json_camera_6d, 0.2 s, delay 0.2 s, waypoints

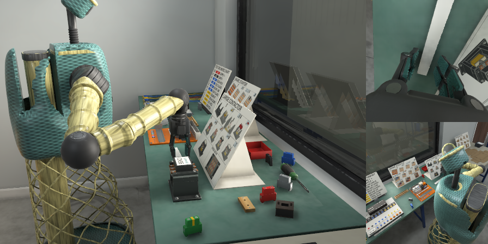R -11 129 1456, 3 96 27, 98 -8 17, 47. Base. Camera 565, -3 -96 -27
{"arm": {"position": [-0.011, 0.129, 1.456], "rotation": [-0.190, -0.259, 0.947, 0.981, -0.079, 0.175], "gripper": 0.047}, "base": [0.000, 0.000, 0.000]}

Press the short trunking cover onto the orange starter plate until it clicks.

{"arm": {"position": [-0.012, 0.151, 1.462], "rotation": [-0.189, -0.259, 0.947, 0.981, -0.082, 0.174], "gripper": 0.018}, "base": [0.000, 0.000, 0.000]}
